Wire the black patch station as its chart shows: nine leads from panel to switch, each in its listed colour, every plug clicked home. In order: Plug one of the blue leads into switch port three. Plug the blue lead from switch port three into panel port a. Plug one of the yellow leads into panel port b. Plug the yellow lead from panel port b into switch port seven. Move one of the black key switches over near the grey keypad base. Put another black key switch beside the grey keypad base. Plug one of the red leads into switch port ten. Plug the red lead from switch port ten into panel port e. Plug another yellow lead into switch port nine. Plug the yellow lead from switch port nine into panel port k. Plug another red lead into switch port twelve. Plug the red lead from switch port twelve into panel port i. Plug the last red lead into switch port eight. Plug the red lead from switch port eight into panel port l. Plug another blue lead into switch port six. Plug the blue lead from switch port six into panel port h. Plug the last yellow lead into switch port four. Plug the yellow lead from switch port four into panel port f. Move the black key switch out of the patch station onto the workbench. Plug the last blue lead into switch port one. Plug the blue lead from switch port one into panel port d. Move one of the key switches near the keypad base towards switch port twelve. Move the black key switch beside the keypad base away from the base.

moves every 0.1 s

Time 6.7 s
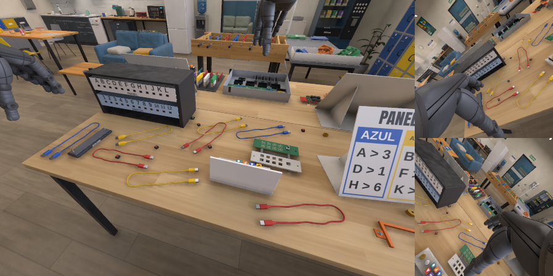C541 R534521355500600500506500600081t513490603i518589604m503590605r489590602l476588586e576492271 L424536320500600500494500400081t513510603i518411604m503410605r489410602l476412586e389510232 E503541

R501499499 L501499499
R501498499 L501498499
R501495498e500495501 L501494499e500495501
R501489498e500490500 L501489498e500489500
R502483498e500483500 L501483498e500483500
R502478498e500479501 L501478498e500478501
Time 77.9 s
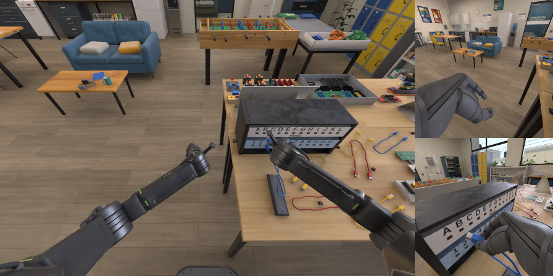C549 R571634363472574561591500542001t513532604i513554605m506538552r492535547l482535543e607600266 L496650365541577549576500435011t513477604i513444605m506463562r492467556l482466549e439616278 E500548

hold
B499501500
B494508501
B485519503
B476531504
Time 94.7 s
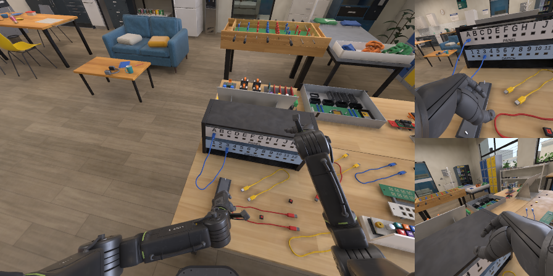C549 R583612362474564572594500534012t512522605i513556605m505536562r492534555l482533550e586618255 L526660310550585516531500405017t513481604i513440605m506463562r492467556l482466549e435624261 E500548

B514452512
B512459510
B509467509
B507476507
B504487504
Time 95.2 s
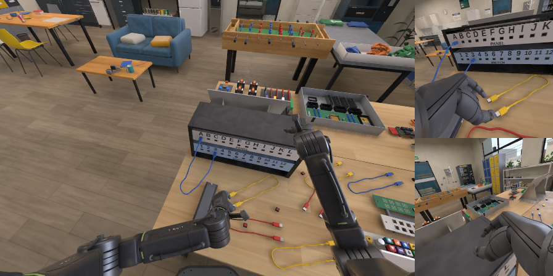C549 R582612362474564572594500534012t512522605i513556605m505536562r492534555l482533550e587618256 L526660310550585517531500405017t513481604i513440605m506463562r492467556l482466549e435624261 E500548

hold
hold
hold
hold
hold
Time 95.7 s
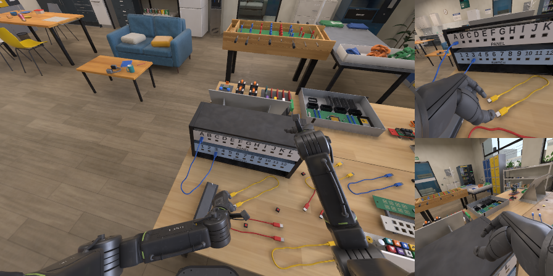C549 R584612362474564572594500534012t512522605i513556605m505536562r492534555l482533550e590618257 L527660310551585517531500405017t513481604i513440605m506463562r492467556l482466549e439624262 E500548

hold
hold
hold
hold
L498506500
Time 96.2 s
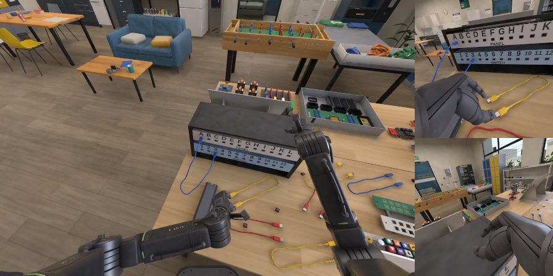C549 R583612362474564572594500534012t512522605i513556605m505536562r492534555l482533550e590618256 L527660310550585517531500405017t513481604i513440605m506463562r492467556l482466549e438624261 E500548

L499514501500501500500
L499521502
L498524503500501500500
L498522502500501500500
L498518502
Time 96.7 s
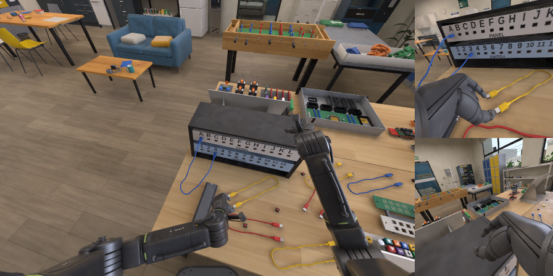C549 R583612362474564572594500534012t512522605i513556605m505536562r492534555l482533550e590618256 L526670311551585516529500404017t513481604i513440605m506463562r492467556l482466549e439625260 E500548

L498511501
L498505500
hold
hold
hold
L506506500500496500500e511501501
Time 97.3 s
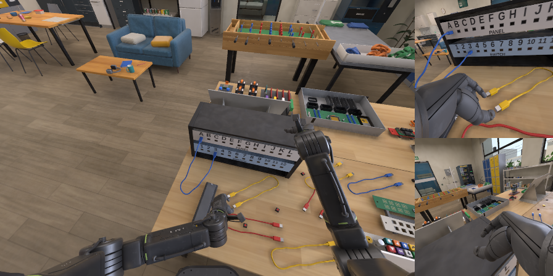C549 R583612362474564572594500534012t512522605i513556605m505536562r492534555l482533550e590618256 L526672312551585516530500404017t513481604i513440605m506463562r492467556l482466549e439625260 E500548

L512514502500492500500
L516520503500490500500
L516522502500490500500
L511519501
L506515500
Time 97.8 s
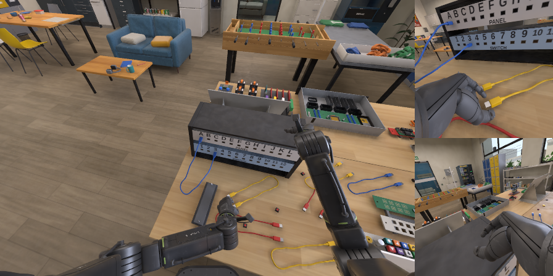C549 R583612362474564572594500534012t512522605i513556605m505536562r492534555l482533550e589618256 L532680313548585522541500409017t513481604i513440605m506463562r492467556l482466549e450626258 E500548

L501509500
L499504500500499500500
hold
Lt500497500i500501500l501501501
Lt500495500i500504500
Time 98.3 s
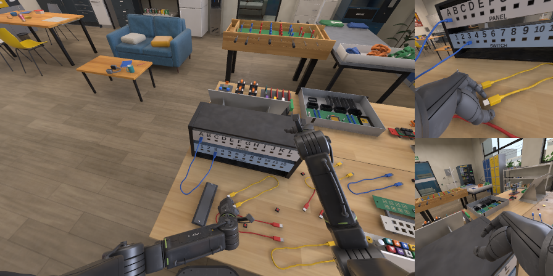C549 R583612362474564572594500534012t512522605i513556605m505536562r492534555l482533550e590618256 L532682313548585522542500409016t513480604i513441605m506463562r492467556l482467550e452626258 E500548

hold
Lt500496500i500504500
Lt500497500i500504500
Lt500497500i500504500
Lt500496500i500504500
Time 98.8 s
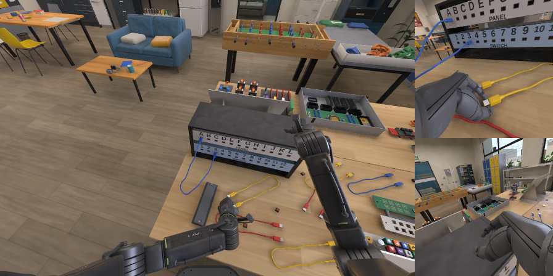C549 R583612362474564572594500534012t512522605i513556605m505536562r492534555l482533550e590618256 L532682313548585522542500409007t513474604i513447605m506463562r492467556l482467550e452626258 E500548

Li500504500
Lt499496500i500504500
Lt499496500i500504500
Lt500499500i500501500
Lt501494498i501507498m500501499r500500499l500500499
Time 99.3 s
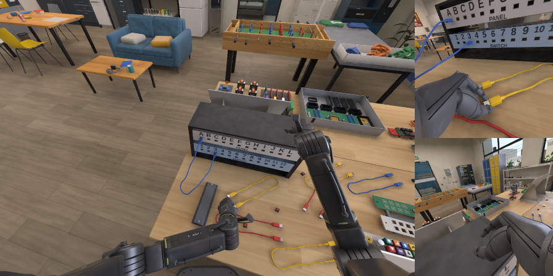C549 R583612362474564572594500534012t512522605i513556605m505536562r492534555l482533550e590618256 L532682313548585522542500409003t513471605i513449606m506463562r492467556l482467550e452626258 E500548

Lt501488495i502513495m500500497r500500497l500500498
Lt502484494i503516494
Li503515494m500500497l501500498
Li503516494m500500497r500500498l501499498
Lr500500498
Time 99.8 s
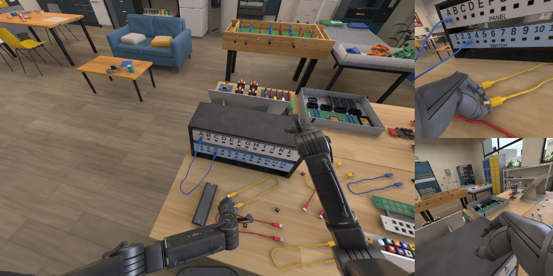C549 R583612362474564572594500534012t512522605i513556605m505536562r492534555l482533550e590618256 L532682313548585522542500409000t513470604i515451605m506463558r492467552l483467547e452626258 E500548

Lm500500497r500500498l500500498
hold
Lt502484494m500500498r500500498l500500498
Lm500500498r500500498
hold
R498499498t500497500i500503500
R491497493i500504500 L499497499t503484494m500499499r500499499l500499499
R482495487500499500500t500497500 L499493499
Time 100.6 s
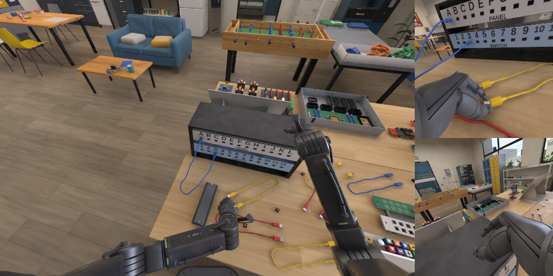C549 R583612362474564572594500534015t512520605i513559605m505536562r492534555l482533550e589618256 L532682313548585522542500409000t513470604i515451605m506463554r492467549l482466544e452626258 E500548

R472493480500494500500 L498488499
R464493474500488500500 L497482498
R460495470500479499500e514498479 L497476498r500499499l500499499e491499504
R458497469499472499500 L497471497501501500500e489498505
R458500470499467500500 L498473493501507499500e484497507
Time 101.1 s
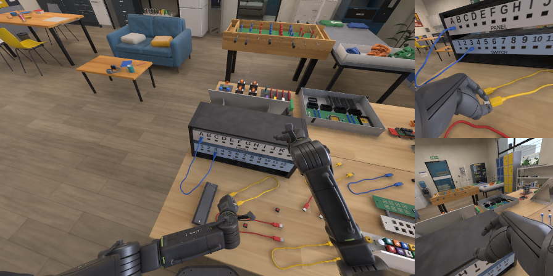C549 R568610351460565565585499553017t512519605i513560605m505536562r492534555l482533550e592619249 L532674313548585522542500409001t513470604i515451605m506462553r492465548l482465543e449626259 E500548

R460502472499464500500 L498478489500513499500
R463509474499464500500 L498482485500519500500r499499499
R465516476499463500500 L498482484500522500500
R469529479499463500500 L498483484500522500500
R474540483500464500500 L498484485500519500500
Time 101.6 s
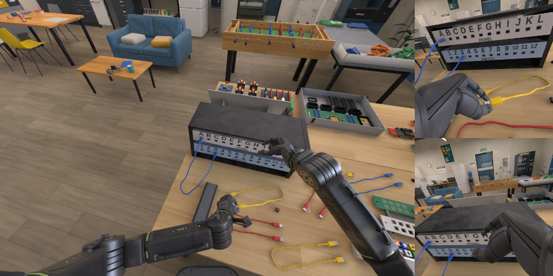C549 R551615340433566534545500589017t512518605i513560605m505536562r492534555l482533550e605611241 L532665307552585509517500401001t513470604i515451605m506462553r491464547l482465543e439624262 E500548

R480554487500464500500 L499487488500516500500
R485564491500465500500 L499490490500512500500e486493512
R491571494500467500500 L499494494500508499500e491495509
R494573496500469499500e498495531 Lt503485494
R496569497500472499500
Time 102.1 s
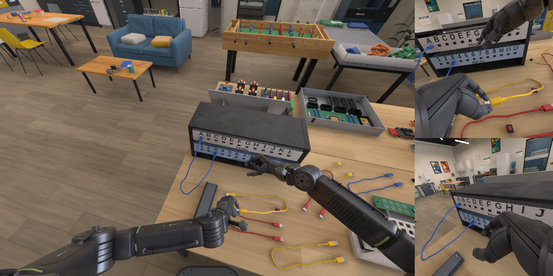C549 R543643334425566495494501600017t512518605i513560605m505536562r492534555l482533550e613601249 L531661303553585500500500400001t514470604i515451605m506462553r491464547l482465543e433621266 E500548

R493562497500473499500
R491553496501476500500
R491545496501479499500
R493538496501483499500
R494530497501486499500
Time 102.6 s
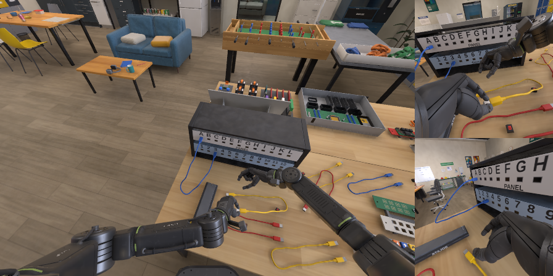C549 R541667332432567470460500592017t512518605i513560605m505536562r492534555l482533550e599612258 L531661303553585500500500400001t514470604i515451606m506462553r491464547l482465543e433621266 E500548

R496518498
R498508498
R500501499500499499500
hold
R499499499
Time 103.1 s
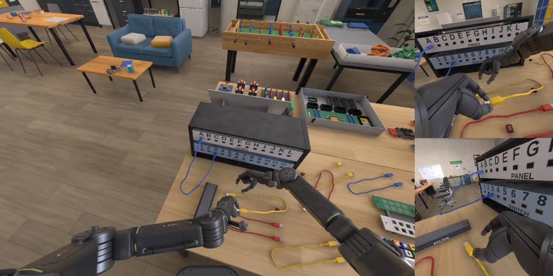C549 R540672332434567465453500588017t512518605i513560605m505536562r492534555l482533550e595613261 L531661303553585500500500400001t514470604i515451606m506462553r491464547l482465543e433621266 E500548

hold
hold
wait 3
R495503496500505500500
R491508493500511500500
R487511489500517500500
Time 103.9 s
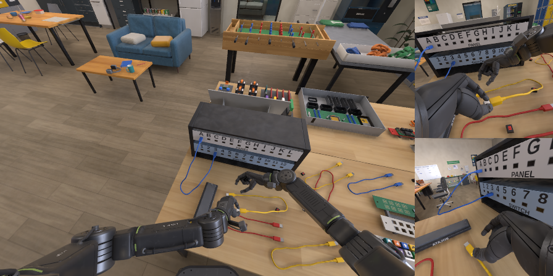C549 R538673331433567469458500591017t512518605i513560605m505536562r492534555l482533550e595614259 L531661303553585500500500400001t514470604i515451606m506462553r491464547l482465543e433621266 E500548

R486513487501519500500
R486515487501519500500
R487516489501517500500
R490516492500512500500
R493514495
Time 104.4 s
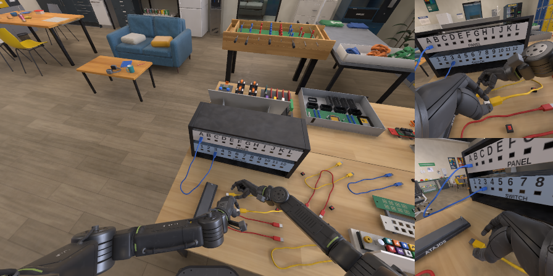C549 R533680327427567487483500598017t512518605i513560605m505536562r492534555l482533550e594618249 L531661303553585500500500400001t514470604i515451606m506462553r491464547l482465543e433621266 E500548

R496510498
hold
hold
Rt500504500i499498500
Rt500506500i499496500
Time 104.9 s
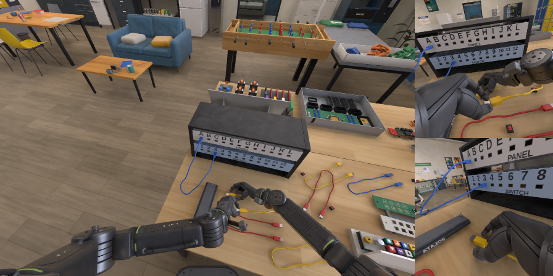C549 R532682327427567488484500599015t512520605i513560605m505536562r492534555l482533550e592619248 L531661303553585500500500400001t514470604i515451606m506462553r491464547l482465543e433621266 E500548

Rt500506500i500496500 Lt503486495i502516493
Rt500505500i500495500
Rt500504500i500495500
Rt500504500i500495500
Rt500505500i501495500
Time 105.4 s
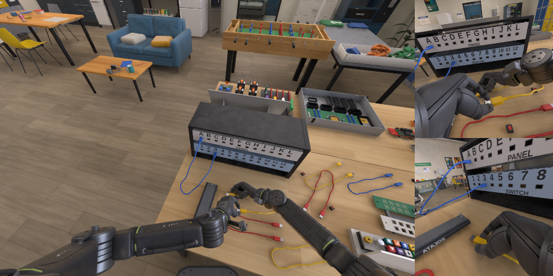C549 R532682327427567488484500599005t513527605i513553605m505536562r492534555l482533550e592619248 L531661303553585500500500400001t515470604i517452605m506462553r491464547l482465543e433621266 E500548

Rt500505500i501495500
Rt500503499i500497499
Rt501507497i501493497m500500499r500500499l500500499
Rt501511496i502489496m500500497r500500498l500500498
Rt501512496i502489496l501500498
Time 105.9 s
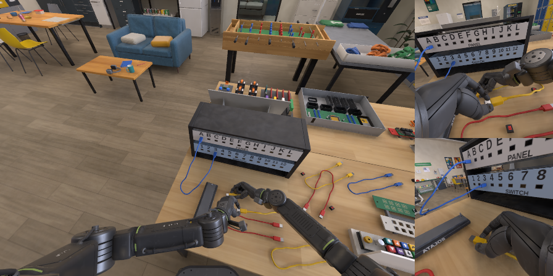C549 R532682327427567488484500599002t513529604i513551605m505537560r492534554l482533549e592619248 L531661303553585500500500400001t515470604i517452605m506462553r491464547l482465543e433621266 E500548

Rm500500497r500500498l501500498
Rm500500497r500500498l501500498 Lt503485495i499516493
Rr500500498l500500498
Rm500500497r500500498l500500498
Lt502484494i502515494
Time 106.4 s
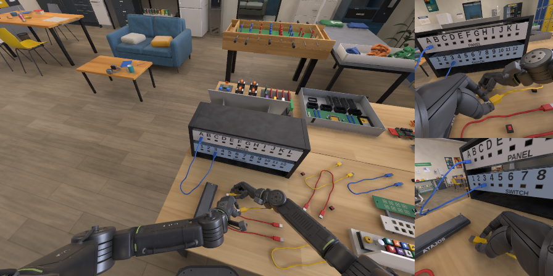C549 R532682327427567488484500599002t512529604i513551605m505537556r492534551l482533546e592619248 L531661303553585500500500400001t518470604i513452605m506462553r491464547l482465543e433621266 E500548

Rt502511496m500500498r500500498l500500498
Rm500500498r500500498
Lt499485495
hold
Rm500501499r499501499l500501499
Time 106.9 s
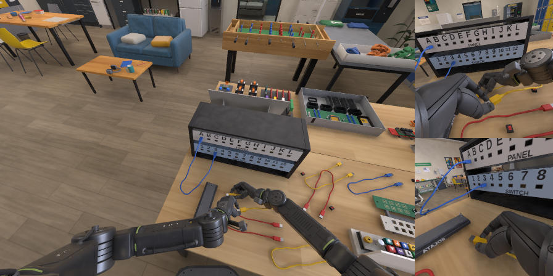C549 R532682327427567488484500599002t513529604i513551605m505537554r492534549l482533544e592619248 L531661303553585500500500400001t517470604i514451605m506462553r491464547l482465543e433621266 E500548

R500499499
hold
Lt498485494
Rm500500499r500501499l500501500
hold
hold
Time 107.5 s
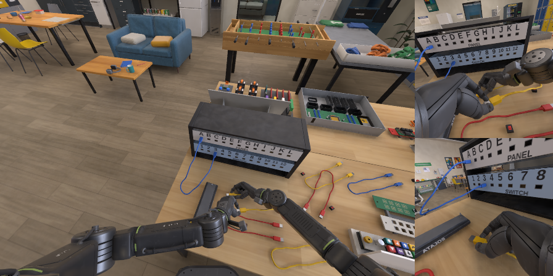C549 R532682327427567488484500599003t513529604i513551605m505538553r491536547l482535543e592619248 L531661303553585500500500400001t516470604i514451605m506462553r491464547l482465543e433621266 E500548

hold
R500496500
R500493500
R501488499
R501483499e515490502
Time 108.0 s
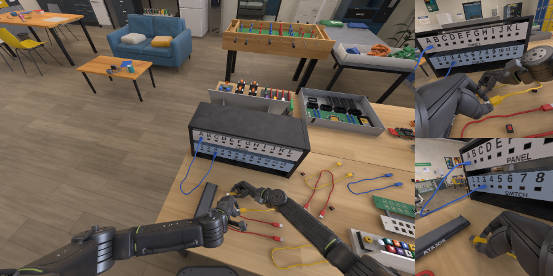C549 R532680327427567488484500599003t513529604i513551605m505538552r491536547l482535543e594618248 L531661303553585500500500400001t515470604i514451605m506462553r491464547l482465543e433621266 E500548

R502475499
R502471500 L500499499
R501478500 Le499491518
R500488499 L500499499e499482535
Le500473547
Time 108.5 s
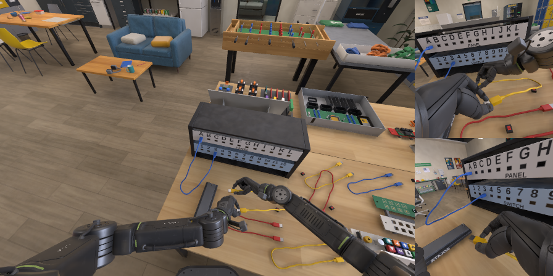C549 R533671327427567488484500599003t513529604i513551605m505538552r491536547l482535543e601613249 L532661303554584500500501400001t515470604i514451605m506462553r491464547l482465543e433619271 E500548

Le503469549
Le508466547
Lt499485495i503516493e512464545
R502492499 L500495500e513467537
R505478500 L503487500e512476526
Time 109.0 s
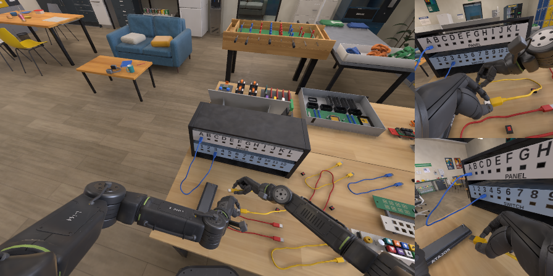C549 R534671327427567488484500599003t513529604i513551605m505538552r491536547l482535543e601613249 L532661303554584500500501400001t513470604i517452605m506462553r491464547l482465543e436605290 E500548

R510462502 L508476501e510483517
R514449503 L514465502t505487495i498513494e511485514
R520441504 L521457504t503494498i498504499r500499500e517484515
R526438505 L529451505t503492497i499506498e525483516
R532441507 L537450506t502500502i498497503m500501509r500502509l501503508e534482516
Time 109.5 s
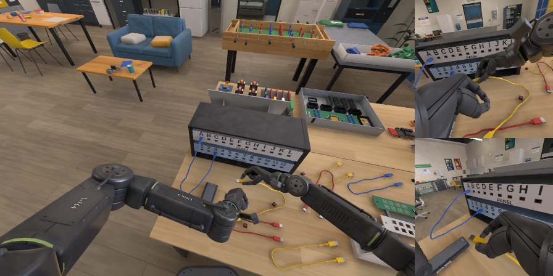C549 R541650329427567489485500599003t513529604i513551605m505538552r491536547l482535543e613601249 L539646305554584500500500400000t511465603i515458603m506462553r491464547l482465543e443597297 E500548

R537446508 L543454508i499498502e541483513
R538454509 L544462508t502498501i499501501e543485509
R536461508 L542468508500500500500t502495498i500505498r500500502l500500501e541487505
R527471507500501500500 L528476507t503488496i502512496m500500499r500500498l500499498e528489503
R515483503500502500500 L513486504t502492497i501509497m500500497l501500498
